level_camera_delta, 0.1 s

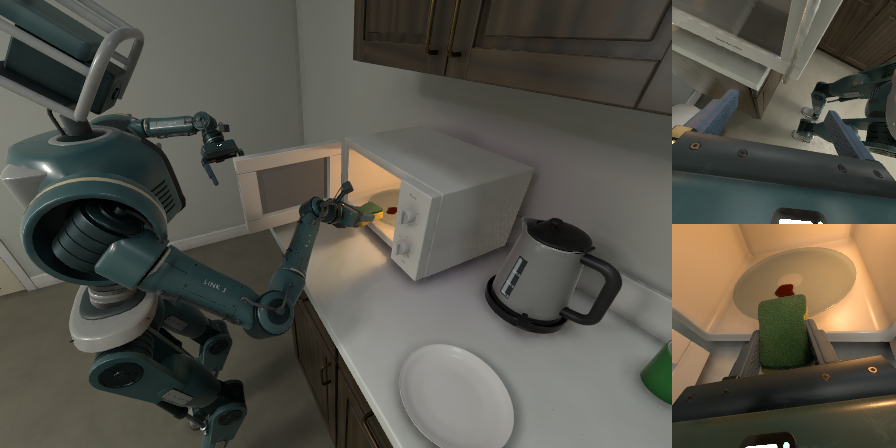R 87 493 803, 70 40 59, 64 0 -77, 52. L -351 427 938, 47 71 -52, -75 0 -67, 110. Camera 1494, 0 55 83, 100 0 0

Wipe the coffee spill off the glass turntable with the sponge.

R532500526503500496498 L500500500500500500500
